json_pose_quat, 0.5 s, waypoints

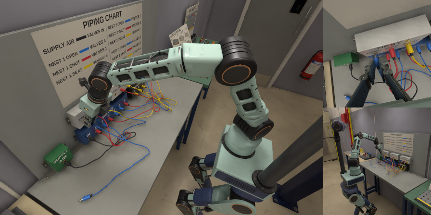R 633 264 177, 42 0 -91, 1 -100 0, 14. Base. Camera 204 568 696, 27 -69 -67, -90 -43 8
{"arm": {"position": [0.633, 0.264, 0.177], "rotation": [0.001, -0.976, -0.004, -0.216], "gripper": 0.014}, "base": [0.000, 0.000, 0.000]}

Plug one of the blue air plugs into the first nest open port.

{"arm": {"position": [0.652, 0.265, 0.177], "rotation": [0.001, -0.976, -0.004, -0.217], "gripper": 0.000}}
